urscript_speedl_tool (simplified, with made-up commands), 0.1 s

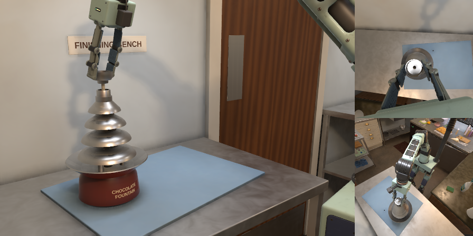R -197 81 878, -27 95 18, 56 0 83, 50. Base. Camera 444, 0 24 97, 100 1 0

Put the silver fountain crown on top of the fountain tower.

speedl(in_tool([-0.022, 0.002, 0.058, 0.00, 0.00, 0.00]), a=5)
rq_move(180)
set_base([0.000, 0.000, 0.00])
